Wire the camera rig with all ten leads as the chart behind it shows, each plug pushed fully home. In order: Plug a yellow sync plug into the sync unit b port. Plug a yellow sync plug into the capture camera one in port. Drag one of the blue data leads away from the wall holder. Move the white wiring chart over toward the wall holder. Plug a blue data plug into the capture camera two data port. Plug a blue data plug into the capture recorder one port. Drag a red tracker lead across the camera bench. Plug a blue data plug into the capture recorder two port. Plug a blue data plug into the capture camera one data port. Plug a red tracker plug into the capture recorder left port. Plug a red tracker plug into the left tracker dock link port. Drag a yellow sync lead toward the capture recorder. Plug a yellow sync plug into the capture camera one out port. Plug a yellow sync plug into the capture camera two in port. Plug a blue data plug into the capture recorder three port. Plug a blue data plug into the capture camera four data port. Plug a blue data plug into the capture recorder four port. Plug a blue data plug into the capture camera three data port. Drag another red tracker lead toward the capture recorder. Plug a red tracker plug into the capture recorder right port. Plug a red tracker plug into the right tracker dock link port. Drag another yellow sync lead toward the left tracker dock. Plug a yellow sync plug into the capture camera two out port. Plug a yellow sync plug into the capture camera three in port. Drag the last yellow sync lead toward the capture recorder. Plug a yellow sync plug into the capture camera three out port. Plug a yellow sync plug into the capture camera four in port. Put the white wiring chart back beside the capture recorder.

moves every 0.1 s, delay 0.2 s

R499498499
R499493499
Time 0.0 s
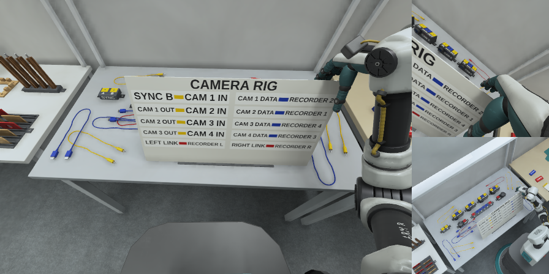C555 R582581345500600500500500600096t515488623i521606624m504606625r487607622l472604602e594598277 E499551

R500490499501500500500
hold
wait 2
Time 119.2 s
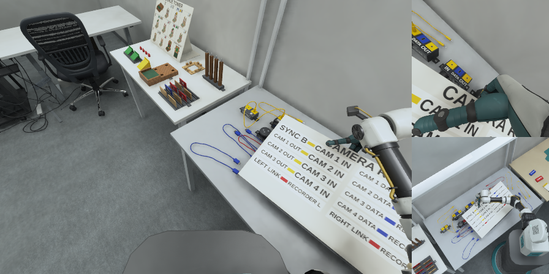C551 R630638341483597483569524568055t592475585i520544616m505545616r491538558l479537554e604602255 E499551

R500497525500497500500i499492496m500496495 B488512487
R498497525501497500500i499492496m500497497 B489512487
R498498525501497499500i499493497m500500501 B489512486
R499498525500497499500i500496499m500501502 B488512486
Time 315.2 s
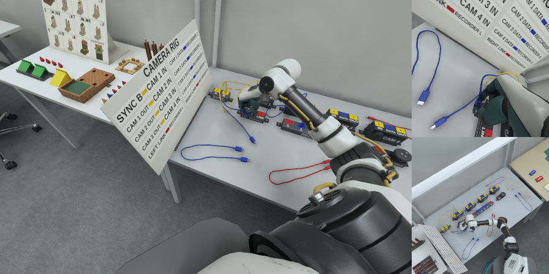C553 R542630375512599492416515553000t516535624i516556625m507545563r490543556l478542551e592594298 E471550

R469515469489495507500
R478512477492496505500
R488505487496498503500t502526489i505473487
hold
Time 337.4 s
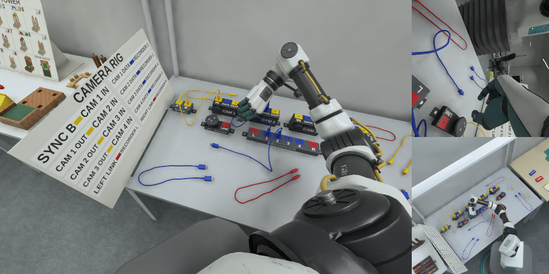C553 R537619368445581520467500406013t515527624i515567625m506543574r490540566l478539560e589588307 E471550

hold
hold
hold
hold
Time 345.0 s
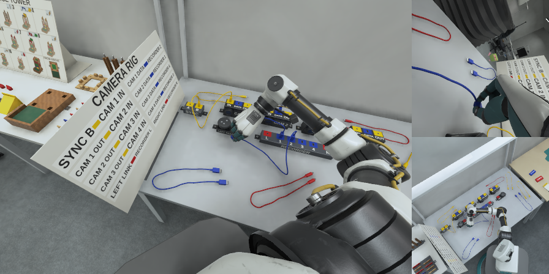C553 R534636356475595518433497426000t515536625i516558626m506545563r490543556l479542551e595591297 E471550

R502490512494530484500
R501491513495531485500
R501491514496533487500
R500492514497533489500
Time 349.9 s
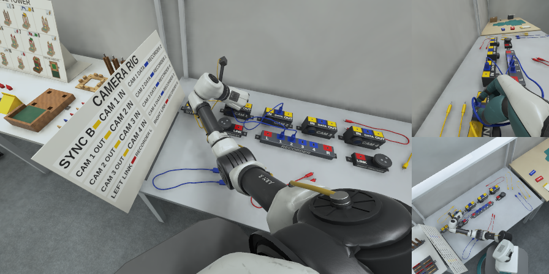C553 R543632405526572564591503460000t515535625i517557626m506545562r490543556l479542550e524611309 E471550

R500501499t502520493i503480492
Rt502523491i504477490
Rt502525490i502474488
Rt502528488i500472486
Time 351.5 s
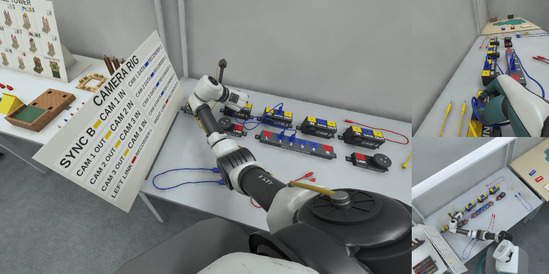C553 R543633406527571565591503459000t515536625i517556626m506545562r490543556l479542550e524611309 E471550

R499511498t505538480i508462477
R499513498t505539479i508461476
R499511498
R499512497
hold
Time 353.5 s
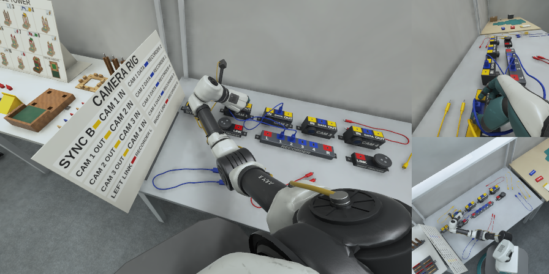C553 R543634405526572564591502460018t515523624i515569625m507543574r490541565l478539559e524611308 E471550

R498495495r500499501
R497492490500501500500t500499501
R497488483
R497485479
R498482475t501501500
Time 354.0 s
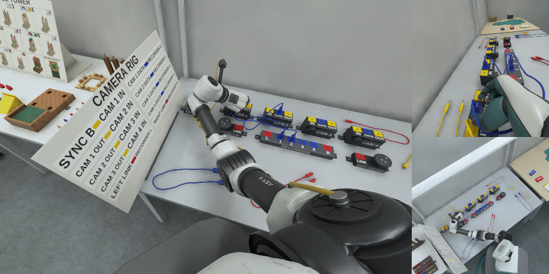C553 R542632402527573563591503459019t515523625i515569625m507543574r490540566l478539559e524613306 E471550

R499478473
R500473473t500502500
R499468477
R498465481
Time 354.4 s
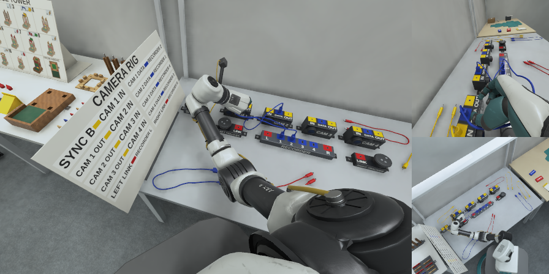C553 R541625393526573564591503459017t515524625i515569625m507543574r490540566l478539559e526617301 E471550

R497467485
R498476491
hold
hold
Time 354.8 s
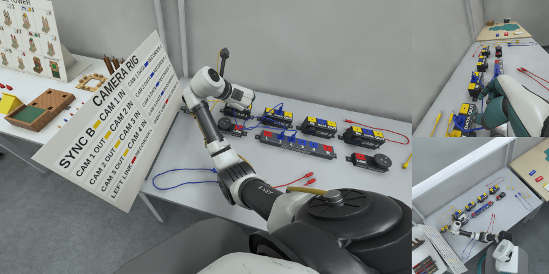C553 R541613387526573564591503459016t515525625i515569625m507543574r490540566l478539559e525617301 E471550

hold
hold
R502496495497495497500t500504499i500497499
R505493490494490495500t501516496i502485496m500500498r500500498l501500499
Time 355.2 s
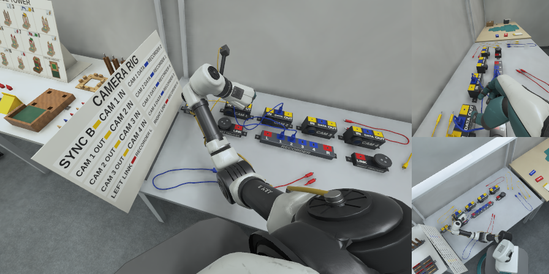C553 R541613387527573563591502459016t515525625i515569625m507543574r490540566l478539559e525617301 E471550

R510490485490484492500t500504499i500497499m499500500r500501500l501500500
R513489481487480490500t501515495i502487496m500500499r500500498l500500499
R515490479485476488500t499495502i499504502m500500502r500500501l500500501
R516492477484474487500t501506499i501494499m500501500r500500499l500500499
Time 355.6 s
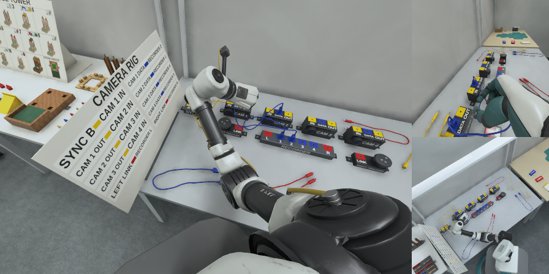C553 R544611382522578559597490477001t516536622i516559623m506543573r490540565l479539559e529620297 E471550

R517496476483473486500t500492503i499508503m500500501r500500501l500500501
R516501477482473486500t500494502i499505502
R514508479482473486500m500500501
R512513482483474487500
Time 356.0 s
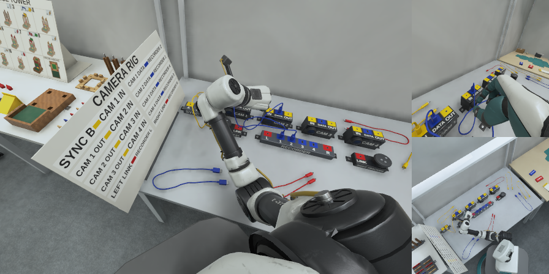C553 R550610373517586547595473516005t516533624i516562625m506543574r490540566l479539559e542625289 E471550

R510517484484475487500
R508517487486478489500
R506514490489482491500
R504510493492487493500
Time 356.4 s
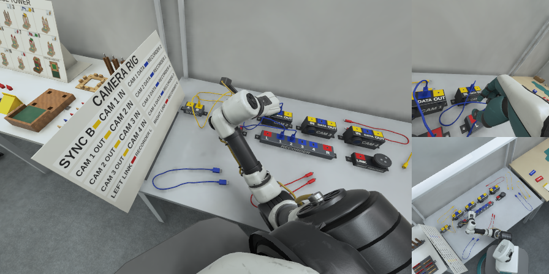C553 R554616367519592534578466552009t515530625i515564626m506544574r490540566l479539559e557626280 E471550

R501505496495492496500
hold
hold
hold
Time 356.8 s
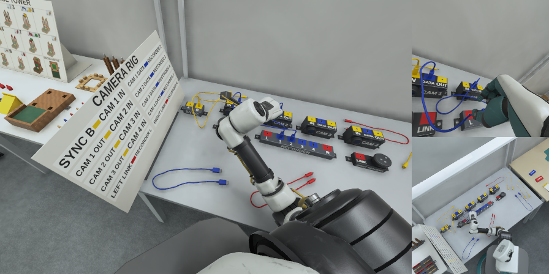C553 R555620365520594529569466564009t515530625i515564626m506544574r490540566l479539559e563626277 E471550

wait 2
B496500498
B485498493
B470496485
B455495477
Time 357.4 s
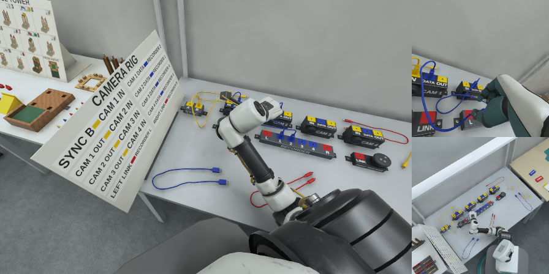C553 R556620365521594528569466564009t515530625i515564626m506544574r490540566l479539559e564626276 E471550

B445494472
B441494470
B442494471
B450495475
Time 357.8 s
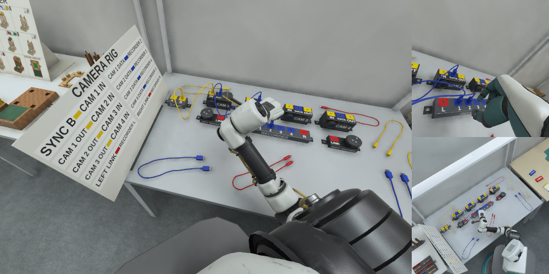C553 R556619365520594529569466564009t515530625i515564626m506544574r490540566l479539559e563626277 E471550

B462496481
B479498488
hold
hold
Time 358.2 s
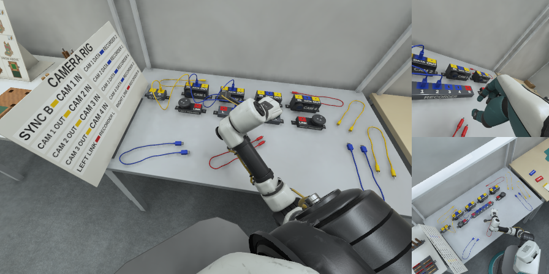C552 R554619366520594529569466564009t515530625i515564626m506544574r490540566l479539559e560626281 E471550

hold
hold
hold
hold
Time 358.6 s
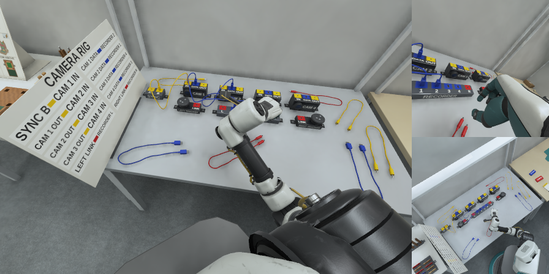C553 R555620365520594528569466564009t515530625i515564626m506544574r490540566l479539559e563626276 E471550

R500498498
hold
hold
R499501500498496497500
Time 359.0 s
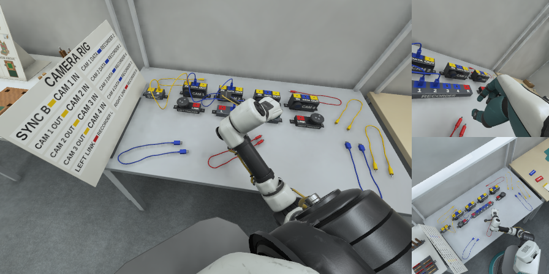C553 R555619365520594529569466564009t515530625i515564626m506544574r490540566l479539559e563626277 E471550

R499504500496490494500
R500508500494484491500
R500510500493480488500
R500512500491476486500
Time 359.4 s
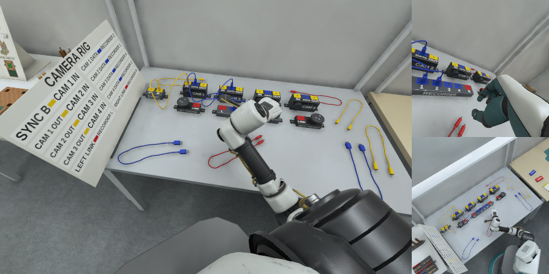C553 R556621365523594527559465572009t515530625i515564626m506544574r490540566l479539559e566625275 E471550

R499514500490474485500
R499515500490473485500
R500515500490473485500
R500514500490473485500
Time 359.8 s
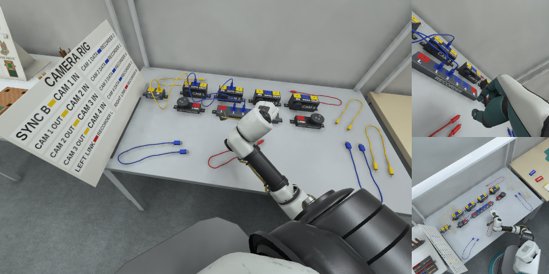C553 R556626366532592524530466589009t515530625i515564626m506544574r490540566l479539559e573623272 E471550

R500514500490473484500
R499515499489473484500
R500515499490474485500
R500514500490475486500
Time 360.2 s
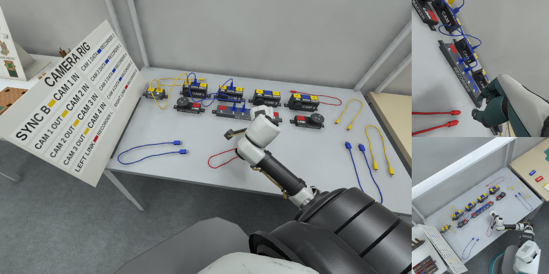C553 R557633366543587525485480597009t515530625i515564626m506544574r490540566l479539559e588614269 E471550

R500512500491478487500
R499509500493482490500
R499507500495487493500
hold
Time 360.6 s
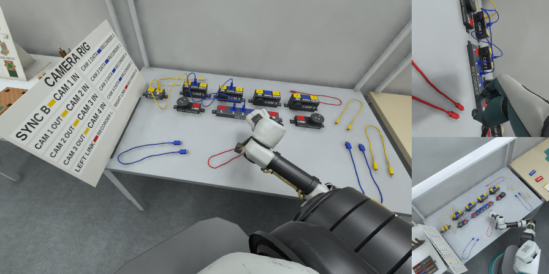C553 R557638366550582528455496589009t515530625i515564626m506544574r490540566l479539559e595607270 E471550

R499500500499497498500
hold
hold
hold
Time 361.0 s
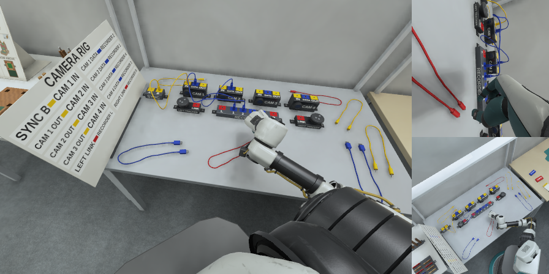C553 R558639366551581530449500586009t515530625i515564626m506544574r490540566l479539559e597605270 E471550

hold
hold
R498500500
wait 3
R499507493505499494500
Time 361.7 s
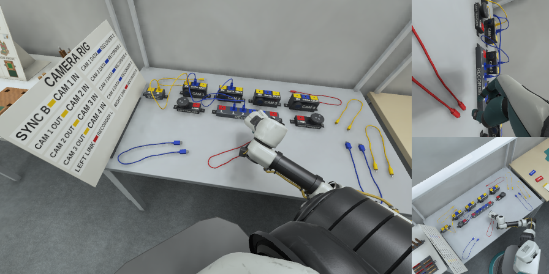C553 R557639366551581530449500586009t515530625i515564626m506544574r490540566l479539559e596606270 E471550

R499515485509497487500
R499522478511497483500
R499521480511496483500
R499520486507497488500
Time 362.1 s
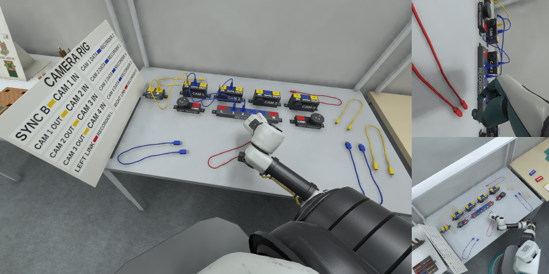C553 R557643363558573536447499585009t515530625i515564626m506544574r490540566l479539559e586617259 E471550

R499518494
R501513500
R503508503
R504503504
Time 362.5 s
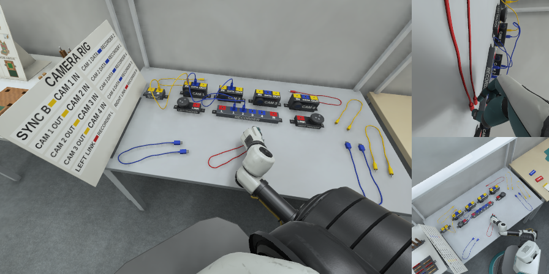C553 R558650359566561544445500583009t515530625i515564626m506544574r490540566l479539559e580621251 E471550

R504501504
R503501502
R501501501
R500501500
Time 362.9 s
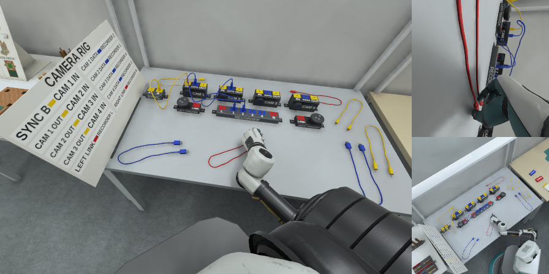C553 R560652361566562544445500583009t515530625i515564626m506544574r490540566l479539559e581620252 E471550

hold
hold
Rt501507500i501495500
hold
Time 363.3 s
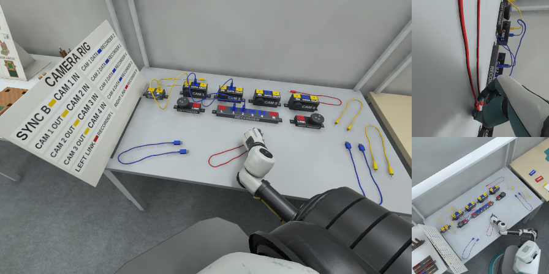C553 R560652361566562544444500583009t515530625i515563626m506544574r490540566l479539559e581620252 E471550

Rt501507500i501494500
Rt500506499i501493499
Rt500502499
Rt501507497i502491497m500500499
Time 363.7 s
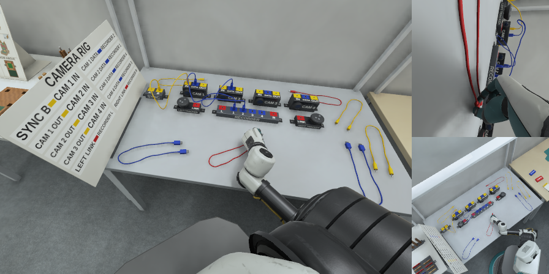C553 R560652361566561544444500583001t515536625i515560626m506544574r490540566l479539559e582620252 E471550

Rt502514495i503485494m500500497r500500497l500500497
Rt502518493i504480492l501500497
Ri503481493m500500497r500500497
Rm500500497r500500497l501501498
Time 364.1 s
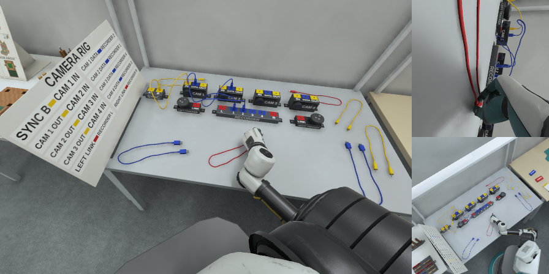C553 R560652361566561544444500583000t515538624i516559626m506544572r490540564l478539558e582620252 E471550

Rm500500497l501500498
Rt502517494m500500497r500500497l500500498
Rm500500497r500500497l500500498
hold
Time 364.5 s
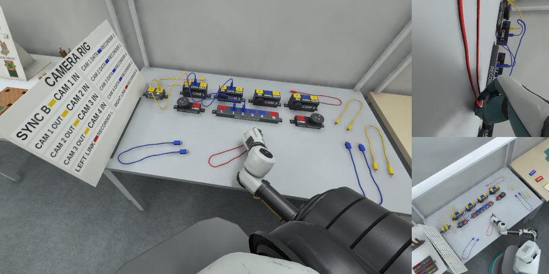C553 R560652361566561544444500583000t515538624i516559626m506544568r490540560l479540555e582620252 E471550

R499499499m500500497r500501498l500501498
R499497499
R499494500m500500497r499501498l500501498
R499490500t501512496i502486495m500501498
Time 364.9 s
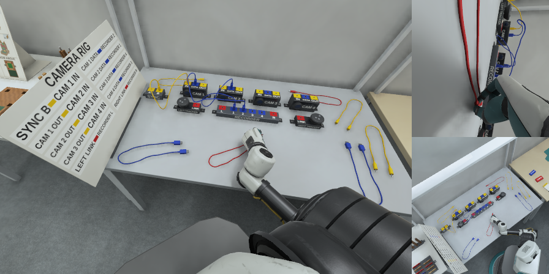C553 R560652361566562544445500583000t515538624i516559626m507544565r490541558l479541552e582620252 E471550

R499487500t501508498i501491497m500501498r500501499l500501499
R499484500r500502500
R499486500
Rm500500501
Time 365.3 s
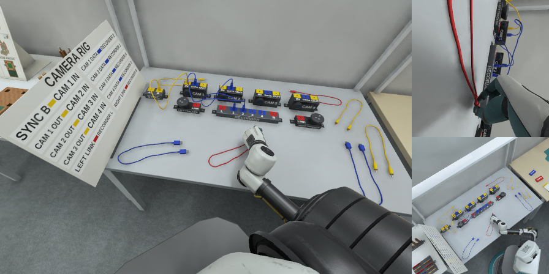C553 R560648361566562544445500583000t515537625i516559626m507545563r490542556l478542551e584619253 E471550

hold
hold
R497491503502505504500
R495483508504509509500
R492478514506514515500
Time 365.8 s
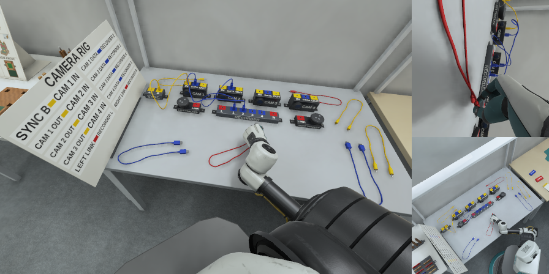C553 R560646361566562543445500583000t515537625i516559626m507545564r490543557l478542551e584619254 E471550

R490480517506518519500
R488483520506522523500
R487486523505523525500
R487488524504523526500
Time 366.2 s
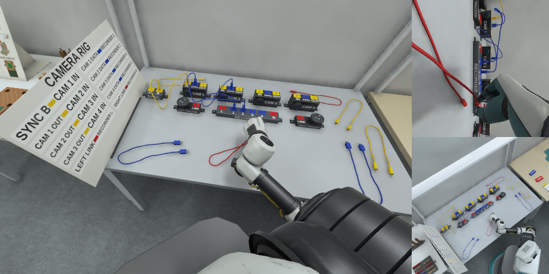C553 R557640366559572536464484592000t515537625i516559626m507545564r490543557l478542551e577622261 E471550

R488490524504523527500
R488491523504523527500
R488491523504523527500
R487491521504523525500
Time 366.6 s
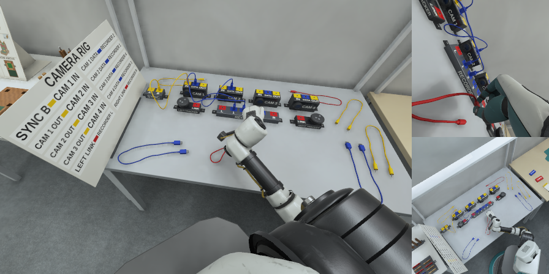C553 R552637374540588525502472596000t515537625i516559626m507545564r490543557l478542551e568625273 E471550

R487492520504524524500
R487492519504524523500
R486491520504524523500
R485491520503525522500
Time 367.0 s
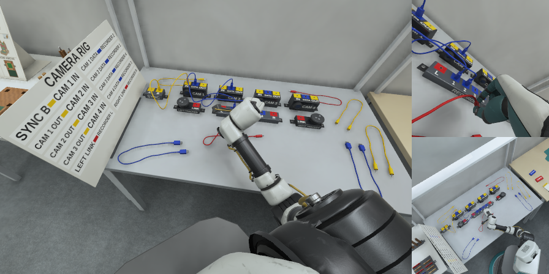C553 R547634383516596521540474588000t515537625i516559626m507545564r490543557l478542551e558625284 E471550

R485491519502526522500
R484491518501526521500
R482491517502526520500
R479493515504527517500
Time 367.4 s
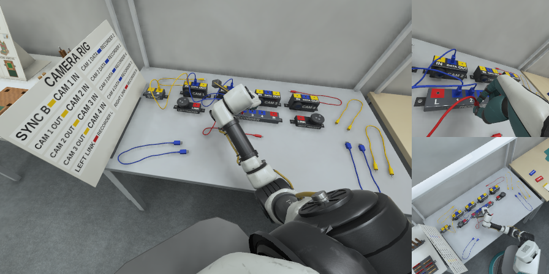C553 R541632390497597523569485571000t515537625i516559626m507545564r490543557l478542551e550623292 E471550

R477495511507527515500
R474498506512527511500
R472500504517526508500
R474505508519522504500
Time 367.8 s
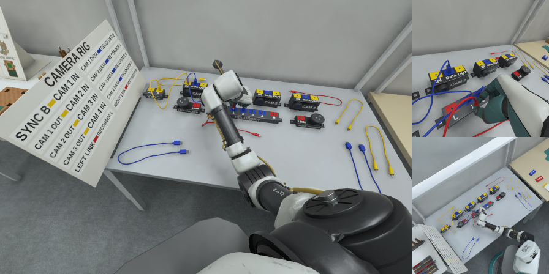C553 R532630397483593534592503538000t515537625i516559626m507545564r490543557l478542551e534619300 E471550

R480508514519517502500
R491511519513511501500
R500510520
R504505514
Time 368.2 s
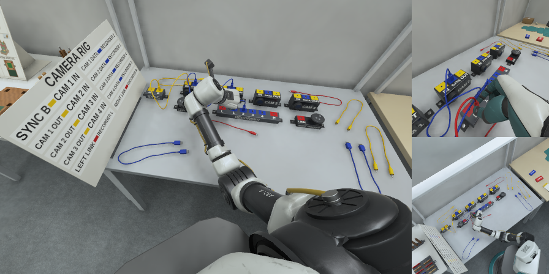C553 R524632402491581558599502512000t515537625i516559626m507545564r490543557l478542551e524619298 E471550

R503501505501500500500
hold
hold
hold
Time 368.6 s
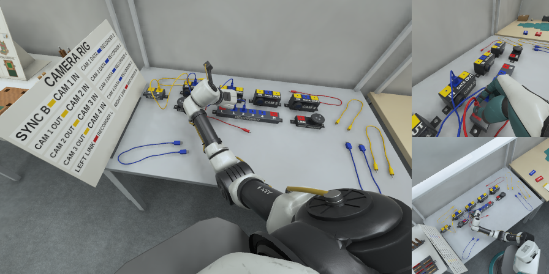C553 R525635407492579561600502510000t515537625i516559626m507545564r490543557l478542551e524618300 E471550

hold
R500499499
hold
hold
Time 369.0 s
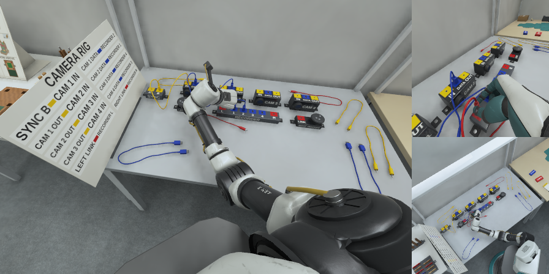C553 R525634407492579561600502510000t515537625i516559626m507545564r490543557l478542551e524618300 E471550

hold
R501503498
R501508497499500500500
R501510497
